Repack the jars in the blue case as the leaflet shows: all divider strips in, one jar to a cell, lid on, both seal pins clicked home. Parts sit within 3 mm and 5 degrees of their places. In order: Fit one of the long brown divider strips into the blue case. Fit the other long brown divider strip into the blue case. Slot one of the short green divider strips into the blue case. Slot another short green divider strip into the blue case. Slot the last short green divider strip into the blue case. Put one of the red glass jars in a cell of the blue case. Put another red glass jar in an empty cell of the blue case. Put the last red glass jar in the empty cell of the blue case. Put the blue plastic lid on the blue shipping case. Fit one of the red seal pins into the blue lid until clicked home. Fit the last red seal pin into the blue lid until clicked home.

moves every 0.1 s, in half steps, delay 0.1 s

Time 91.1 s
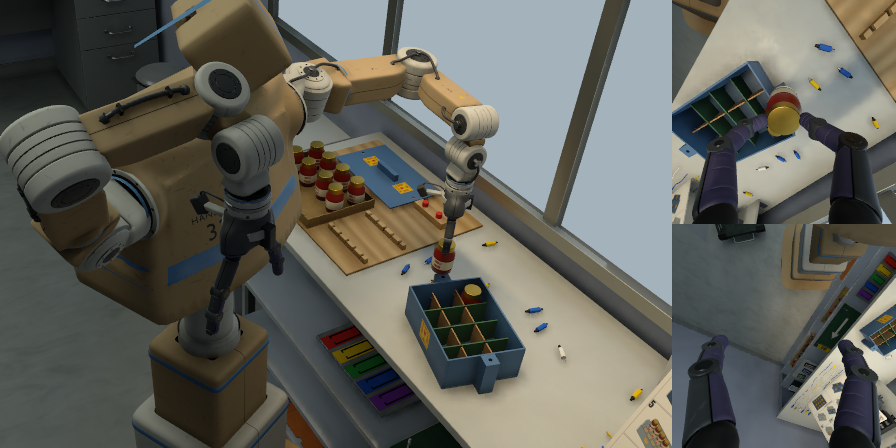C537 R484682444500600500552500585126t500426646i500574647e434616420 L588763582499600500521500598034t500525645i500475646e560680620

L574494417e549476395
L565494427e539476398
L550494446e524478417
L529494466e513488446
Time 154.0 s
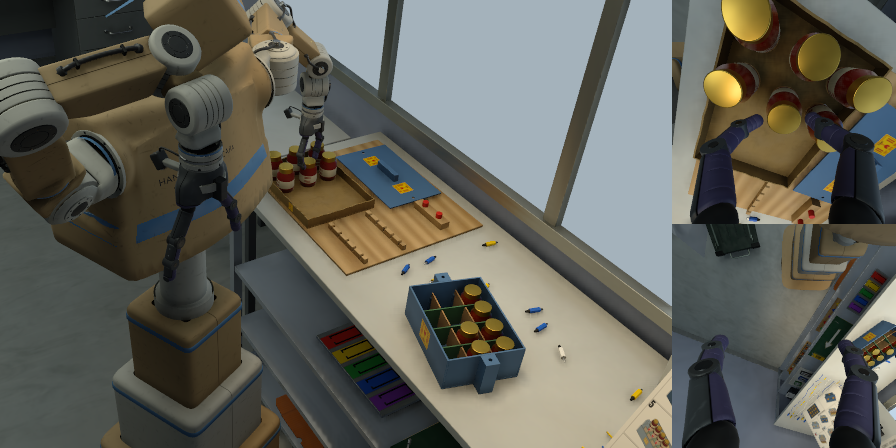C537 R465682469500600500554500584126t500426646i500574647e416616446 L503787703500600500547500588049t500533646i500468646e473676680

Lt500495500
Lt500495500i500505500
Lt500495500i500504500
Lt500495500i500504500
Lt500497499i500505499
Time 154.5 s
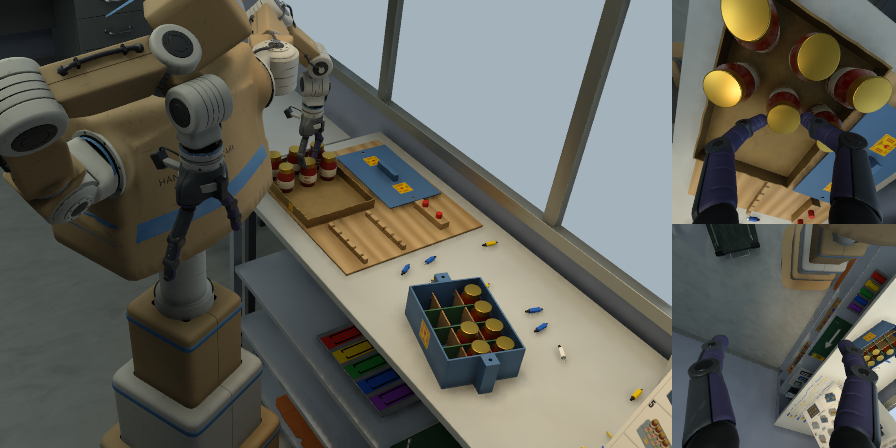C537 R466682469500600500554500584126t500426646i500574647e416616446 L503787703500600500547500588036t500526646i500473647e473676680

Lt500491497i500515496
Lt500485495i500524492
Lt500484494i500524491
Lt500483494i500525491
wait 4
L496496499
hold
hold
L498496500
hold
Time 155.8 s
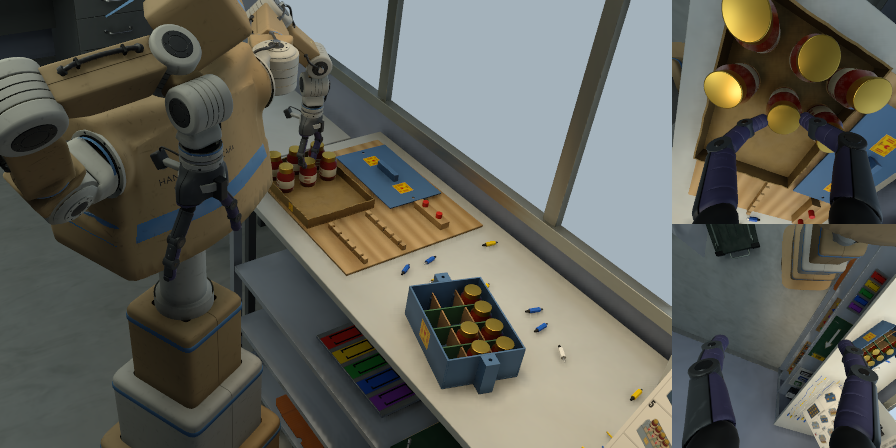C537 R466682469500600500554500584126t500426646i500574647e416616446 L503787703500600500547500588034t500525646i500475646e473676680

L498490500
L498462500
L498428498
L503402488
